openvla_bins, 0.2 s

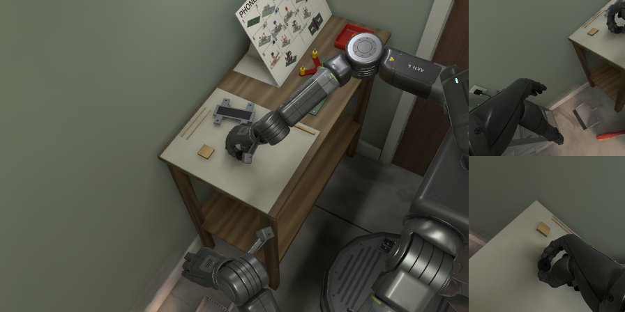R 19 -5 1296, 7 52 85, -84 -43 33, 25, tips 15 25 125, 24 66 126, 6 66 126, -10 40 66, -22 39 60. L -40 267 956, 11 54 84, 82 43 -38, 96, tips 15 12 123, 21 -106 124, 4 -106 125, -13 -107 122, -28 -104 102. Base. Camera 1926, -10 -54 -84

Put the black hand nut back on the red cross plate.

128 128 128 128 128 128 23 129 135 125 128 124 127 128 125 126 128 128 127 129 128 126 128 128 128 128 128 128 255 128 128 128 128 128 128 128 128 128 128 128 128 128 128 128 128 128 128
